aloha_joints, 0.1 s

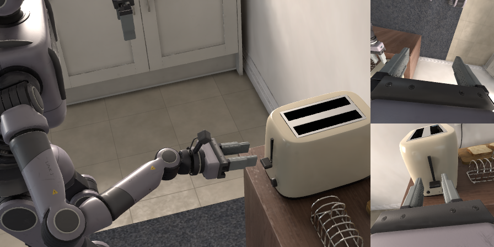R joints 12 61 -29 111 -12 -30 -106, 554 -353 131, 98 6 -20, 6 -100 -1, 40. L joints 132 -4 -91 72 -49 98 -100, 335 -67 387, 0 0 -100, 0 100 0, 94. Torso joints 383. Camera 234 -1410 1185, 12 75 -65, 97 -23 -9
[2.302, -0.077, -1.580, 1.264, -0.850, 1.716, -1.749, 1.00, 0.207, 1.060, -0.503, 1.940, -0.216, -0.522, -1.842, 0.43, 0.383]

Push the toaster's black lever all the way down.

[2.302, -0.076, -1.581, 1.267, -0.851, 1.715, -1.748, 1.00, -0.077, 1.186, -0.319, 2.127, -0.332, -0.579, -1.676, 0.85, 0.383]
